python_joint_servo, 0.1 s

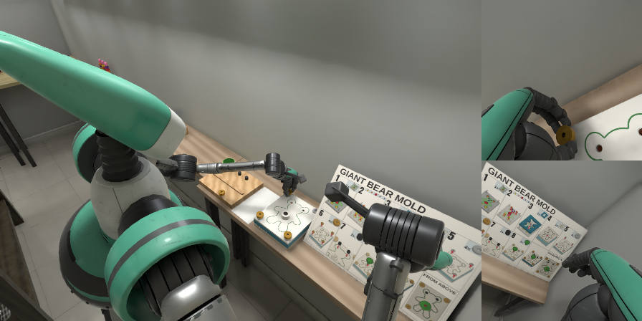R joints 2 66 46 128 78 -106 20, 337 -401 370, 0 0 -100, 100 0 0, 96, tips 15 -12 123, 21 106 124, 4 106 125, -13 107 122, -28 104 102. L joints 42 17 -49 89 8 -87 63, 556 78 66, 0 0 -100, -95 -32 0, 18, tips 19 -31 124, 24 -64 125, 6 -63 124, -10 -43 56, -22 -42 51. Torso joints 347. Base. Camera -12 -479 810, 42 68 -60, 83 -55 -3
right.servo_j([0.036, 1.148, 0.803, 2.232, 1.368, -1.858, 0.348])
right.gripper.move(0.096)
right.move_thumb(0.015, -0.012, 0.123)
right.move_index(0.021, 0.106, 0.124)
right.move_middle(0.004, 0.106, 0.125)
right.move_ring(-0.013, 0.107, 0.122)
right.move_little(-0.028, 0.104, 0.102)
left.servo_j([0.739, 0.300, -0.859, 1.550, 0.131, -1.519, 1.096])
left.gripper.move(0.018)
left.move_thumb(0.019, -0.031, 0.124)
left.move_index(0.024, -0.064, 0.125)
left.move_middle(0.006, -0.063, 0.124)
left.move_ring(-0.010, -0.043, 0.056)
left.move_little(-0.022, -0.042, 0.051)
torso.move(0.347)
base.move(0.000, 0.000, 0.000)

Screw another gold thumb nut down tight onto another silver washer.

right.servo_j([0.035, 1.150, 0.800, 2.229, 1.368, -1.855, 0.347])
left.servo_j([0.735, 0.312, -0.860, 1.553, 0.151, -1.489, 1.062])
left.gripper.move(0.003)
left.move_thumb(0.014, -0.061, 0.111)
left.move_index(0.022, -0.050, 0.120)
left.move_middle(0.005, -0.050, 0.118)
